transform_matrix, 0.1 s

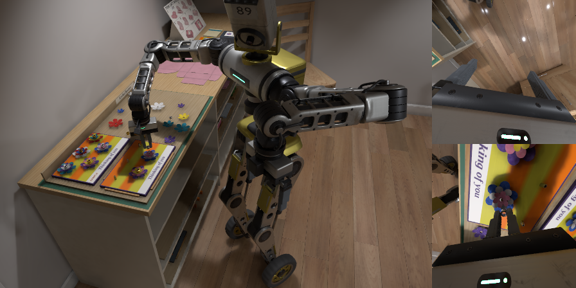R 416 -242 75, 0 0 -100, 95 -31 0, 14. L 323 429 349, 0 0 -100, 0 100 0, 110. Base. Camera 690 855 949, -37 -68 -63, -86 51 -4
right matrix: 0.307 0.952 -0.002 0.416 0.952 -0.307 -0.002 -0.242 -0.002 -0.002 -1.000 0.075; gripper: 0.014
left matrix: -1.000 -0.002 0.001 0.323 -0.002 1.000 0.001 0.429 -0.001 0.001 -1.000 0.349; gripper: 0.110
base: 0.000 0.000 0.000

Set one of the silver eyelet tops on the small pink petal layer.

right matrix: 0.307 0.952 -0.003 0.417 0.952 -0.307 -0.002 -0.237 -0.003 -0.002 -1.000 0.075; gripper: 0.000
